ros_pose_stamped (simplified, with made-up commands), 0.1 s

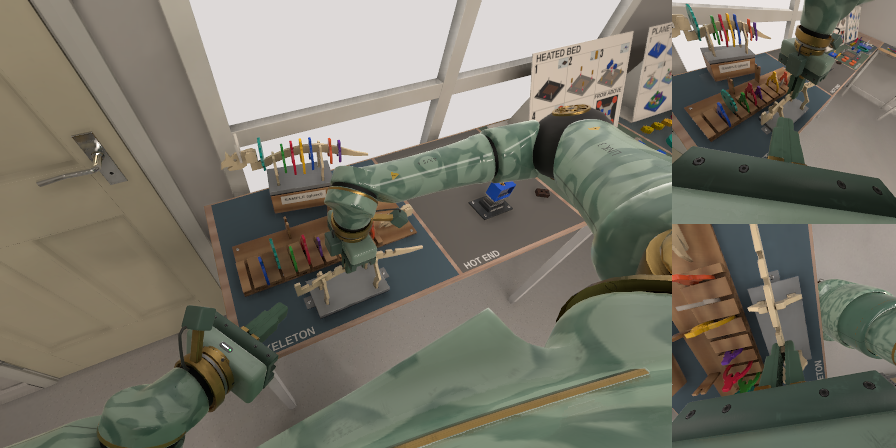R 364 -209 105, 0 1 -100, -100 9 1, 6. L 299 -43 190, 44 -77 -46, -87 -49 0, 0. Base. Head -28 52. Camera 98 -35 642, 54 -29 -79, -48 -88 0
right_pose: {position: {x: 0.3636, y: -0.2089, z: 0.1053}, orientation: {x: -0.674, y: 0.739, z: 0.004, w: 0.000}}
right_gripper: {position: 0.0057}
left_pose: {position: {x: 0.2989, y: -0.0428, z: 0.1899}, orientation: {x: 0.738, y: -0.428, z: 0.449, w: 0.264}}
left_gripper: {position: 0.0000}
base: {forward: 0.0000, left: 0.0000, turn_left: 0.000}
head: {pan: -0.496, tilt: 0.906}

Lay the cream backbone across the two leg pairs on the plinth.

right_pose: {position: {x: 0.3632, y: -0.2102, z: 0.0975}, orientation: {x: -0.674, y: 0.739, z: 0.003, w: -0.001}}
right_gripper: {position: 0.0000}
left_pose: {position: {x: 0.2995, y: -0.0431, z: 0.1899}, orientation: {x: 0.738, y: -0.428, z: 0.449, w: 0.264}}
base: {forward: 0.0000, left: -0.0001, turn_left: 0.000}
